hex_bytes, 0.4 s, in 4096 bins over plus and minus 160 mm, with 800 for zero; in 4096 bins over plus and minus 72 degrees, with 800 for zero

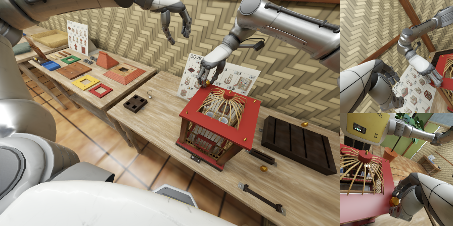R 174 306 437, 0 100 0, -93 0 -37, 29, tips 15 28 135, 26 73 135, 6 74 135, -11 43 71. L 37 152 519, 32 94 13, -87 34 -35, 42, tips 14 -22 134, 25 -80 135, 7 -80 135, -11 -80 131. Base. Camera 584, 0 77 64, 100 0 0

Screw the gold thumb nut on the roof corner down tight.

7FB80480A7FF8008A0D8780C8398008077A38018007A58008008008007FA802802800800800987800800800800800800800800800800800800800800800
